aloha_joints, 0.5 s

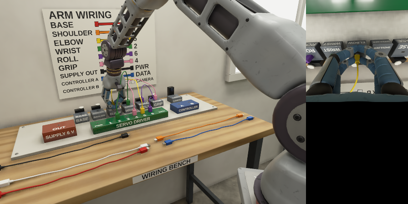R joints 37 48 78 -3 40 -75, 872 -448 65, 18 -18 -97, 77 64 2, 0, tips 18 -3 146, 18 6 146, -18 13 145, -18 -12 145. Torso joints 380. Camera 481 346 376, 24 -91 -34, -97 -24 -4
[0.647, 0.832, 1.364, -0.053, 0.690, -1.305, 0.00, 0.018, -0.003, 0.146, 0.018, 0.006, 0.146, -0.018, 0.013, 0.145, -0.018, -0.012, 0.145, 0.380]

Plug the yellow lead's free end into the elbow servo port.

[0.656, 0.909, 1.229, -0.005, 0.881, -1.346, 0.00, 0.018, 0.025, 0.127, 0.018, -0.032, 0.116, -0.018, -0.026, 0.120, -0.018, 0.027, 0.119, 0.380]
